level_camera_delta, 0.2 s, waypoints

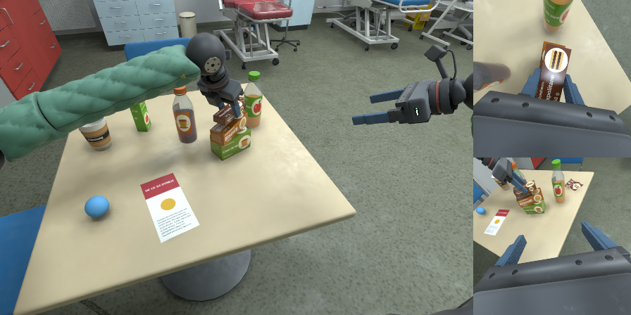R 310 309 501, -65 53 54, 64 0 77, 110. L -21 392 627, 23 91 35, 84 0 -55, 43. Camera 548, 0 68 73, 100 0 0

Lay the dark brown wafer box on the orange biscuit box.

R500500500500500500500 L499505503500500500497
